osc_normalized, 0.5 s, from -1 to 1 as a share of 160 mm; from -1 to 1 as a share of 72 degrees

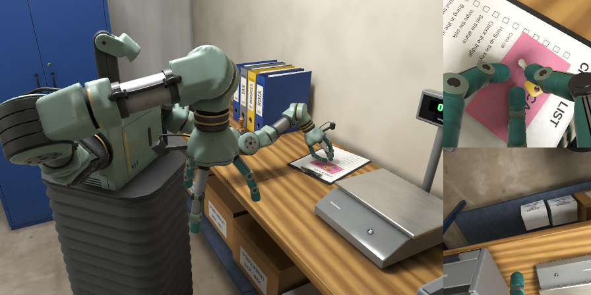R 459 -300 365, 0 0 -100, 0 100 0, 142, tips 0 -82 147, 71 41 147, -71 41 147. L 631 599 47, 62 0 -79, 39 -86 31, 18, tips 0 17 147, 15 -8 146, -15 -9 147. Camera 667 -812 737, -31 85 -43, 94 34 -1

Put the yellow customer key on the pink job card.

[0.000, 0.000, 0.000, 0.000, 0.000, 0.000, -1.00, 0.000, 0.000, 0.000, 0.000, 0.000, 0.000, 0.000, 0.000, 0.000, -0.170, -0.003, -0.057, 0.000, 0.000, 0.000, 0.75, 0.000, 0.000, 0.000, 0.000, 0.000, 0.000, 0.000, 0.000, 0.000]
